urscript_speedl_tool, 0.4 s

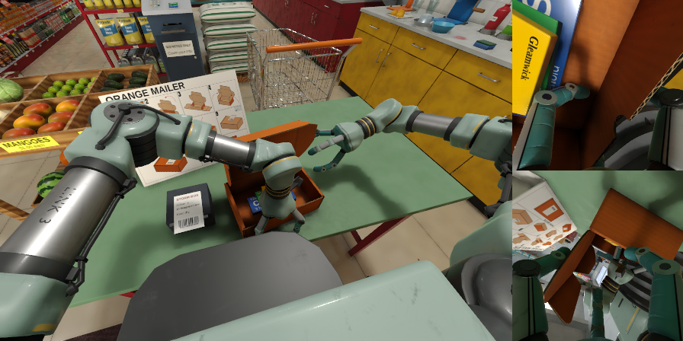R 169 415 406, -88 41 -24, 26 0 -96, 88, tips 0 -52 147, 46 26 147, -45 26 146. L 57 533 232, 4 99 -14, 96 -8 -27, 79, tips 0 60 146, 21 -10 142, -51 -30 146. Base. Camera 548, 0 77 64, 100 0 0

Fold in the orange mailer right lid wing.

speedl(in_tool([-0.020, 0.017, 0.033, 0.12, 0.01, 0.05]), a=5) # right
rq_move(96) # right
set_thumb([0.000, 0.000, 0.000]) # right
set_index([0.000, 0.000, 0.000]) # right
set_middle([0.000, 0.000, 0.000]) # right
speedl(in_tool([-0.001, 0.000, 0.000, 0.00, 0.00, 0.00]), a=5) # left
rq_move(66) # left
set_thumb([0.000, 0.000, 0.000]) # left
set_index([0.062, -0.041, 0.001]) # left
set_middle([0.000, 0.000, 0.000]) # left
set_base([0.000, 0.000, 0.000])
